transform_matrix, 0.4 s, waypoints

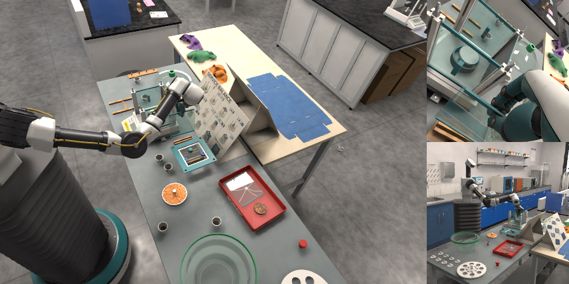R 496 -520 214, 0 0 -100, 77 64 0, 0, tips 15 41 124, 23 53 125, 7 52 126, -10 42 56, -22 42 51. Base. Camera -390 -821 1123, 64 10 -76, 22 -97 6
matrix: -0.641 0.768 -0.001 0.496 0.768 0.641 0.000 -0.520 0.000 -0.001 -1.000 0.214; gripper: 0.000; thumb: 0.015 0.041 0.124; index: 0.023 0.053 0.125; middle: 0.007 0.052 0.126; ring: -0.010 0.042 0.056; little: -0.022 0.042 0.051
base: 0.000 0.000 0.000

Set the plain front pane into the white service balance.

matrix: -0.580 0.813 -0.053 0.511 0.814 0.580 -0.030 -0.506 0.006 -0.060 -0.998 0.245; thumb: 0.023 0.088 0.091; index: 0.018 0.030 0.112; middle: 0.004 0.027 0.109; ring: -0.010 0.043 0.056
